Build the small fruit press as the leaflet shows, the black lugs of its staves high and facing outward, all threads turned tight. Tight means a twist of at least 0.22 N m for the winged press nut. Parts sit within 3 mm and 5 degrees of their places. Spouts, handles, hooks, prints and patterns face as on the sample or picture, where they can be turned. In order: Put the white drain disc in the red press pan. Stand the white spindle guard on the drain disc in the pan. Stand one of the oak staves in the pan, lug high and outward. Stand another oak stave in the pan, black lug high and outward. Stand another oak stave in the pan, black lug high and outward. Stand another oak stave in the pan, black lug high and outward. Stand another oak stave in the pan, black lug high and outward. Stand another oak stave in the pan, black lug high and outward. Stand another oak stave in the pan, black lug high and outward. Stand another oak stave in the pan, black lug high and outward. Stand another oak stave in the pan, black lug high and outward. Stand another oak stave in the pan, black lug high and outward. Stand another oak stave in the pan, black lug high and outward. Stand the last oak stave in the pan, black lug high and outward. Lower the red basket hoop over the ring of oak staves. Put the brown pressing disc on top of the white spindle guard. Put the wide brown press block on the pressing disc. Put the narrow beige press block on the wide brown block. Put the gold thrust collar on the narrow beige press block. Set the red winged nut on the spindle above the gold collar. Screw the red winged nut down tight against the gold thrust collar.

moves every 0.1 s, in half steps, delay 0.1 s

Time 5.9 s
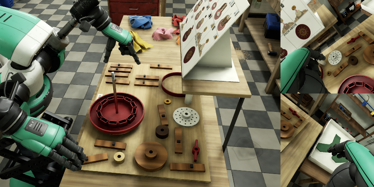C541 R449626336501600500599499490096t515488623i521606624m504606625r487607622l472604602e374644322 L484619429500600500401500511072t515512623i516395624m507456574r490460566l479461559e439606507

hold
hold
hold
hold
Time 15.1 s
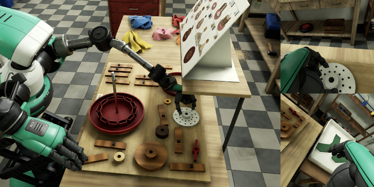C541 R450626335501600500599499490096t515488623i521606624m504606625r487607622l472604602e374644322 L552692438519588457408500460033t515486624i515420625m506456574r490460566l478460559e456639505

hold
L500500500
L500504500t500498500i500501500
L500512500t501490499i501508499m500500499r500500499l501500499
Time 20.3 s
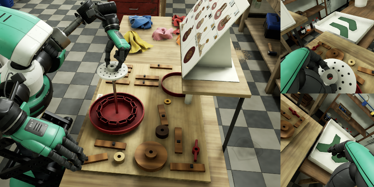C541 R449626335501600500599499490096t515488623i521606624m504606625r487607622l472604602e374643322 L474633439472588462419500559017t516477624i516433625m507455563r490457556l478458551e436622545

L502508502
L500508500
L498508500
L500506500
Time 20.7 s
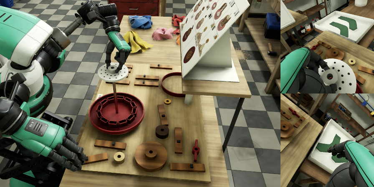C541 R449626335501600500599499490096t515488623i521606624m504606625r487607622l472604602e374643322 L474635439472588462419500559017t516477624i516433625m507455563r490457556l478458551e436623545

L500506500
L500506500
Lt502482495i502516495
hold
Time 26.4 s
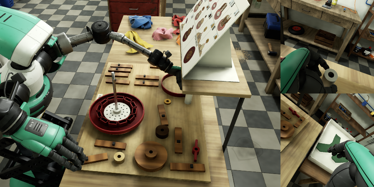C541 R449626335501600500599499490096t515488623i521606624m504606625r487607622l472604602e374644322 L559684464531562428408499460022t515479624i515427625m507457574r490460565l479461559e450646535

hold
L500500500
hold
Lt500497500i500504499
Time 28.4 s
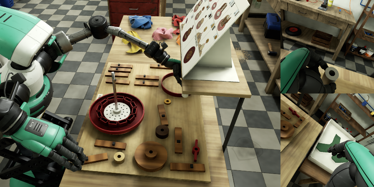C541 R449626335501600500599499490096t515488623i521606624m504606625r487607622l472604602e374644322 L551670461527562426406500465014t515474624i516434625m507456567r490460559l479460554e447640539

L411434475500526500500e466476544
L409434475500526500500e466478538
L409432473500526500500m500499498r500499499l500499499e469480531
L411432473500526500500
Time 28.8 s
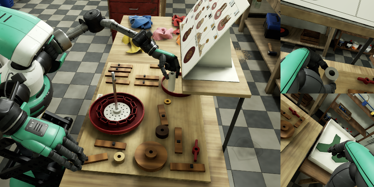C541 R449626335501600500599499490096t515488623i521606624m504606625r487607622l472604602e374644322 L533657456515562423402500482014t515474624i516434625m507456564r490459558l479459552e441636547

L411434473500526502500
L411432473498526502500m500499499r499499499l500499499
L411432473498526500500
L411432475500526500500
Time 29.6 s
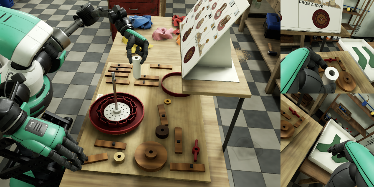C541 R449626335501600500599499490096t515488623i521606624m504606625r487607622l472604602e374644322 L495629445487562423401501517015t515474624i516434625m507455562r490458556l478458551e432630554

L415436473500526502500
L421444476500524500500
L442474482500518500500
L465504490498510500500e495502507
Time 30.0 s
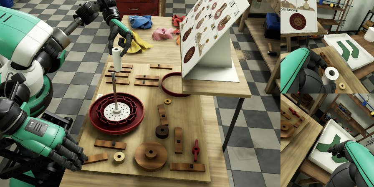C541 R449626335501600500599499490096t515488623i521606624m504606625r487607622l472604602e374644322 L477617440474562426406500533015t515474624i516434625m507455562r490458556l478458551e432627553

L488514497e495502507
L496506500
hold
hold
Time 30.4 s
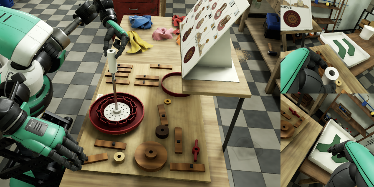C541 R449626335501600500599499490096t515488623i521606624m504606625r487607622l472604602e374643322 L474619440472561426407500536015t515474624i516434625m507455562r490458556l478458551e431627554

hold
L500502500502502502500
L500506500
L500510500502500502500
L500510500502500502500
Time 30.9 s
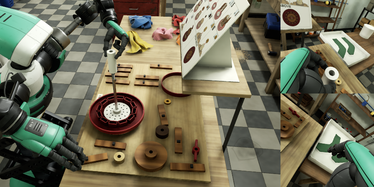C541 R449626335501600500599499490096t515488623i521606624m504606625r487607622l472604602e374644322 L474620439471562427407499537015t515474624i516434625m507455562r490458556l478458551e431627553

L498510500502500502500
L498508500
L500510500
L500508500
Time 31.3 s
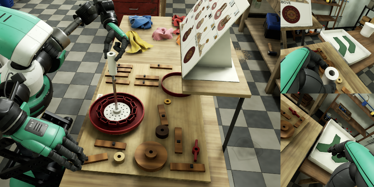C541 R449626335501600500599499490096t515488623i521606624m504606625r487607622l472604602e374644322 L474622439470562428407498536015t515474624i516434625m507455562r490458556l478458551e432628554

L500506500t502492498r500499499
hold
hold
L498498500
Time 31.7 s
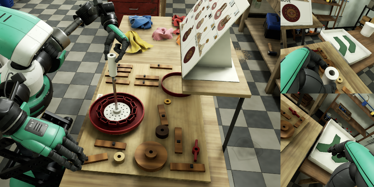C541 R449626335501600500599499490096t515488623i521606624m504606625r487607622l472604602e374644322 L474624439470562428407498536015t516474624i516434625m507455562r490457556l478458551e432628554

hold
hold
hold
L498498500
hold
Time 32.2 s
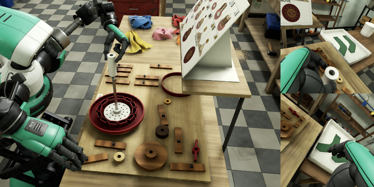C541 R449626335501600500599499490096t515488623i521606624m504606625r487607622l472604602e374644322 L474624439470562428407498536015t516474624i516434625m507455562r490457556l478458551e432628554

hold
L500498500
hold
L500508500
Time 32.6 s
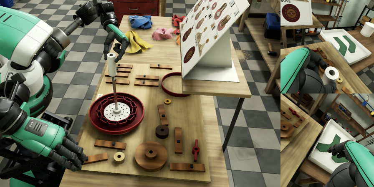C541 R449626335501600500599499490096t515488623i521606624m504606625r487607622l472604602e374644322 L474623439470562428407498536015t516474624i516434625m507455562r490457556l478458551e431628554

L498526500
L500546502
L500564502
L500576500e494524517
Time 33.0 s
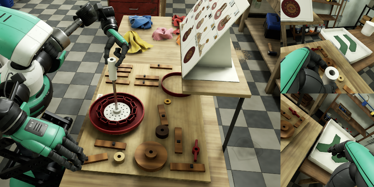C541 R449626335501600500599499490096t515488623i521606624m504606625r487607622l472604602e374644322 L474630439470562428407498536015t516474624i516434625m507455562r490457556l478458551e431630555

L498584500e492520515
L498584500
L498586502
L500586500
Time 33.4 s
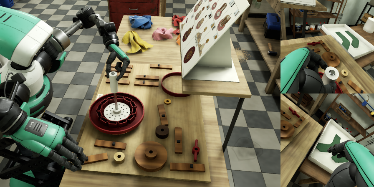C541 R449626335501600500599499490096t515488623i521606624m504606625r487607622l472604602e374644322 L474647439470562428407498536015t516474624i516434625m507455562r490457556l478458551e430635559

L500586500
L500580500
L498572500e499516506
L498556500t500492498
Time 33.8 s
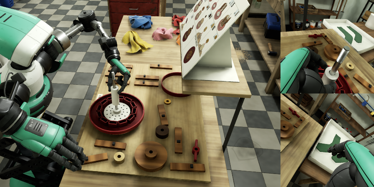C541 R449626335501600500599499490096t515488623i521606624m504606625r487607622l472604602e374644322 L474665439470562428407498536015t516474624i516434625m507455562r490457556l478458551e430642560

L498538500
L500524502
hold
L500502500
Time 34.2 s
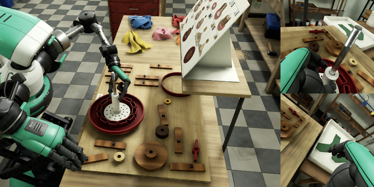C541 R449626335501600500599499490096t515488623i521606624m504606625r487607622l472604602e374644322 L474672439470562428407498536015t516474624i516434625m507455562r490457556l478458551e430644561

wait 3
L500498500t500494499i500506499
Lt500498500i500502500
L500498500t500501500i500499500
L500496502t500501500
L506482516t500502500i500498500
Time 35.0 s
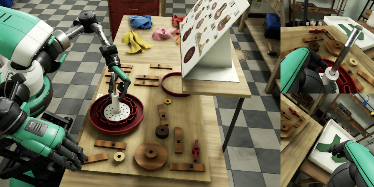C541 R449626335501600500599499490096t515488623i521606624m504606625r487607622l472604602e374644322 L474672439470562428407498536017t515476624i515433625m507455562r490457556l478458551e430644561

L513468533t500502500i500498500
L526458554503510494500t500504500i500496500
L535458565508522485500t500503500i500496500m500501504r500501502l500501501
L539470566514532478500i500496500m500501506r500502506l501502505
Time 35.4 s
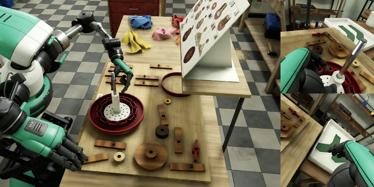C541 R449626335501600500599499490096t515488623i521606624m504606625r487607622l472604602e374644322 L478666448469565430408500540021t515478624i515430625m507455562r490457556l478458551e427645563

L541488562515540472500t500501500r500501504l500502503
L540500560517546470500t500501500i500498500m500500506r500502504l501502505
L538510560517548468500m500500505r500501505l500500503e517504488
L538522560517548468500m499501505
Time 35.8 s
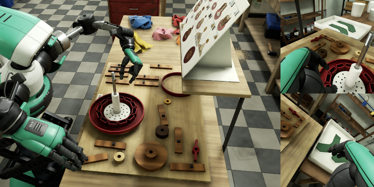C541 R449626335501600500599499490096t515488623i521606624m504606625r487607622l472604602e374644322 L486664461465578448425510565024t515480624i515426625m507456570r490460561l478461556e428647563

L538534560519546468500r500499503l500500502
L538546558519546468500r500500502
L536552559519546468500m500500501
L536552561517546470500r500500501l501500501
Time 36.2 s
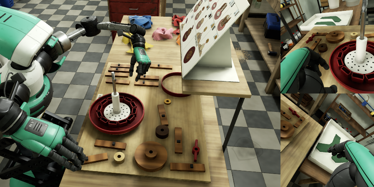C541 R449626335501600500599499490096t515488623i521606624m504606625r487607622l472604602e374644322 L494672475471591469453514587024t515480624i515426625m506457574r490460565l478461558e432649560

L536548561517546470500
L536544561519544468500l501500501e518500482
L534542559519544468500e518498482
L532540559517544470500e514500484
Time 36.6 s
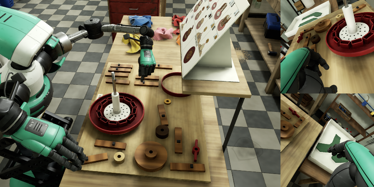C541 R449626335501600500599499490096t515488623i521606624m504606625r487607622l472604602e374644322 L503682488485598489486509599024t515480624i515426625m506457574r490460566l479461559e436651556

L530542553515540472500
L520544536510526481500
L510544517507512491500
L503528506
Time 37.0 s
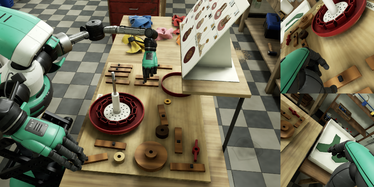C541 R449626335501600500599499490096t515488623i521606624m504606625r487607622l472604602e374644322 L508692498499600499510501599024t515480624i515426625m506457574r490460566l479461559e439652554

hold
hold
hold
L500502498500502500500
L502506498
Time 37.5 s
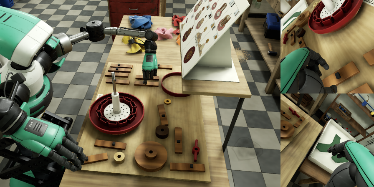C541 R449626335501600500599499490096t515488623i521606624m504606625r487607622l472604602e374644322 L508694498500600500511500599024t515480624i515426625m506457574r490460566l479461559e439653554

L502508498
L502508500
L500510500
L500510500500502498500
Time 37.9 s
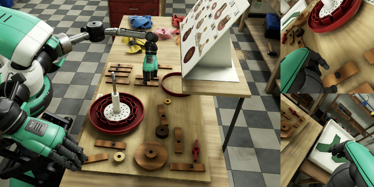C541 R449626335501600500599499490096t515488623i521606624m504606625r487607622l472604602e374644322 L509696498500600500511500599024t515480624i515426625m506457574r490460566l479461559e439654553

L500510500
L500510500
L500510500
L500510500
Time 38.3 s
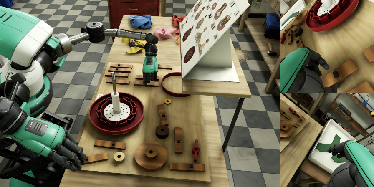C541 R449626335501600500599499490096t515488623i521606624m504606625r487607622l472604602e374644322 L509698497501600500512500599024t515480624i515426625m506457574r490460566l479461559e439655553

L500508500
L500510500
hold
L498504500
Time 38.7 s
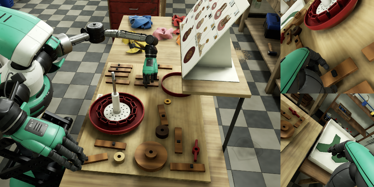C541 R449626335501600500599499490096t515488623i521606624m504606625r487607622l472604602e374644322 L509700497501600500512500599024t515480624i515426625m506457574r490460566l479461559e439655553

hold
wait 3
Ri501500500r500492501l500499501 Li499500500
Ri502500500m501500500r500462496l502480507
Rm502500500r502437471l505448498
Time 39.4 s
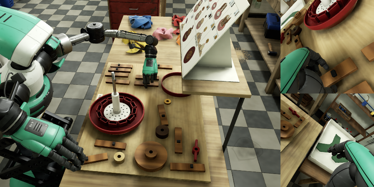C541 R449626335501600500599499490096t515488623i522605624m504606625r487602622l472603603e374644322 L509700497501600500512500599024t515480624i515426625m506457574r490460566l479461559e439656553

Ri502500500m502500500r502446450l507437471 Li500500501
Rr502473451l505458452
Rr501495472
Rl500500482
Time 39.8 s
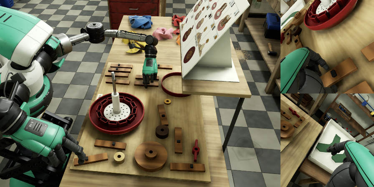C541 R449626335501600500599499490096t515488623i524605624m506606625r489540572l479538570e374644322 L509700497501600500512500599024t515480624i515426626m506457574r490460566l479461559e439656554

hold
R503500506t500505501i500492501m500494500r500500498l501500498 Lt500496500i500507499
R506502517502498498500t500511501i500486501m500489500r500500499
R511504529504494498500t500511501i500486501m500488500
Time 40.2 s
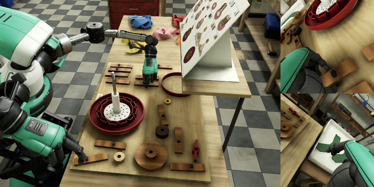C541 R450626336501600500599499490096t515491624i524600625m506603625r490540566l479539560e374644322 L509700497501600500512500599021t515479624i515427626m506457574r490460566l479461559e439656554

R516506539506492495500t500513500i500489500m500488500 Lt500497500i501506500
R521508548508492495500t500512500i500489500m500488500 Lt500497500
R522508556507492493500t500513500i500489500m500488500 Lt500497500i501506500
R522510560509490493500t500513500i500489500m500488500 L500504502t500496500i501507499
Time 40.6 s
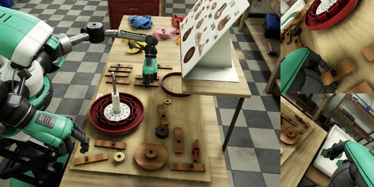C541 R453628345504600504600496495064t515506624i524584626m506587625r490540566l479539560e375644322 L509700497501600500512500599017t515475624i515430626m506457574r490460566l479461559e439656553

R525510562509488493500t500512500i500489500m500488500 Li501508499
R525510562509488493500t500510500i500495500m500490500 Lt500501500
R527510564509490493500t500502500i500496500m500495500 L500504504500500502500t500494499i501511498m500500499r500500499l500500499
R527510564509490493500t500502500i500498500m500497500 Lt501485496i502519495m500500497r500500497l500500497
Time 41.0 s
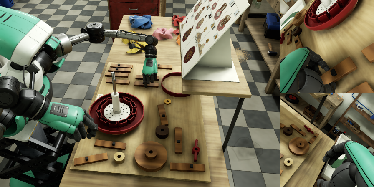C541 R459630359509599511600491504038t515520624i524573626m506573625r490540566l479539560e377643323 L509700497500600500512500599015t515474624i515432626m506457574r490460566l479461559e439656553

R525510564509490493500i500497500 Lt502477493i503524492
R525510562509490493500t500509499i499494499m500495499r500500498l500501498 L500492502i504524491m500500497r500500497
R525510562509490493500t500501500i500499500m500499500r500501500l500500499 L502468500t502478493i504525491m500500497r500500497l501499498
R527510562509488493500t500501500i500501500 L500446482499496508500m500500497l501499498e509476487
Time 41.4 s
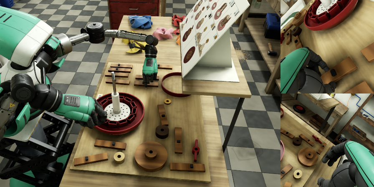C541 R464632371512598517599487509030t515524624i523569625m506570625r490540565l479539559e379642323 L509699497500600500512500599012t515473624i515434626m506457571r490460563l479460557e439656553

R524510560509488493500t500498500r500500501l500500501 L493438452498494520500m500500497r500500497l501499498
R524510558509490493500t500499500 L488444425498490534500m500500497r500500497l500500498
R524512560509490493500i500501500 L487454409496488543500
R526512560509490491500 L488460405495486547500t502477492m500500497r500499497l500500498
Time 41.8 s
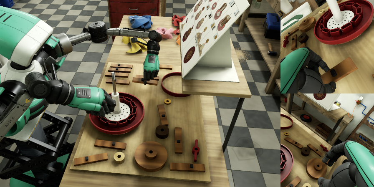C541 R469634384515596524597481516033t515523624i524571626m506571625r490540566l479539560e383641324 L506688487482598498507504600012t515473624i515434625m506457567r490460560l479460554e444652547

R527510562509490491500 L486462403493484547500e537494430
R525510562509490493500 L484462403493484547500e531494430
R523510562509490493500 L484462403495486547500t502477493m500499498r500499499l500499499e527500427
R524512560509490493500 L484466403495486547500e523508427
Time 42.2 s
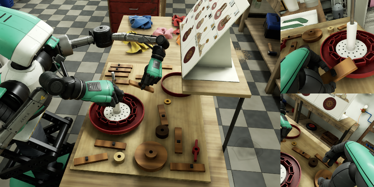C541 R475636397517593531594475522034t515522624i524571626m506571625r490540566l479539560e388640325 L502679466451587490494508599012t515473624i515434625m506457564r490459557l479459552e452650532

R526512560509490493500 L484468401495486547500e517518430
R524510560509490493500e527488511 L482464403493486545500m500499499r499499499e515526434
R524510558509490493500 L482466403493486547500e509536433
R522510554507490493500 L482466407495484545500e506534439
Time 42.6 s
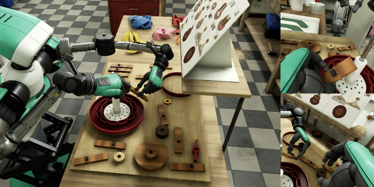C541 R480639410519590538591469527034t515522624i524571626m506571625r490540566l479539560e394638327 L498671445427565481482508598013t515473624i515434625m506455563r490458557l478458551e457654517

R517514545506492495500 L481470410495486545500e502532445
R513516533504496496500 L484474421494488539500e498524458
R508520521504498498500 L488480439497490528500
R503516512 L492484463498494518500
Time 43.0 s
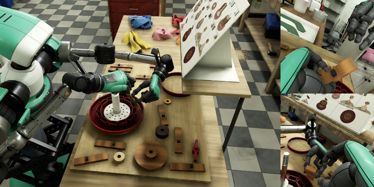C541 R484642418520588542589465531034t515522624i524571626m506571625r490540566l479539560e400636329 L494665428413540472471504596013t515473624i515434625m506455562r490458556l478458551e457660505

hold
hold
hold
hold
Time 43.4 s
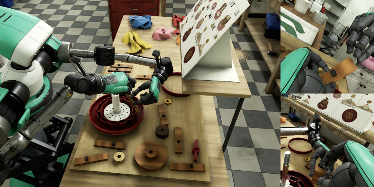C541 R484644419520588543589465531034t515522624i524571626m506571625r490540566l479539560e400637329 L493663424411535470469503595013t515473624i515434625m506455562r490458556l478458551e457660502

hold
R502508504500500498500t500502500i500497500m500497500
R507518509502498496500t500504500i500494500m500495500
R507526511t500504500m500495500
R507526511500500498500t500504500i500494500m500495500
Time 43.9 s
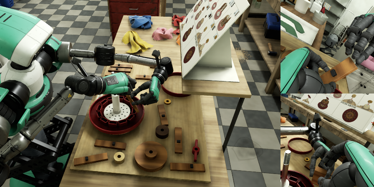C541 R485645420521588544588464531030t515524624i524569626m506568625r490540566l479539560e400638329 L493663424411535470469503595013t515473624i515434625m506455562r490458556l478458551e457660503

R505520512t500504500i500494500m500495500
R503516510i500494500m500495500
Rt500504500i500494500m500495500
R500502502t500504500i500494500m500495500
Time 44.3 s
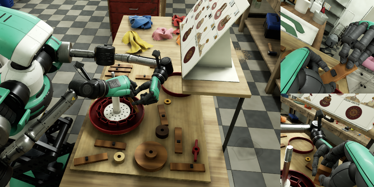C541 R486650422522587544588463531018t515529624i524561626m506562625r490540566l479539560e402639330 L493663424411535470469503595013t515473624i515434625m506455562r490458556l478458551e457660503

Rt500504500i500494500m500495500
Rt500504500i500494500m500495500
Rt500499500i500499499m500495500
Rt500503499i499496499m500499499
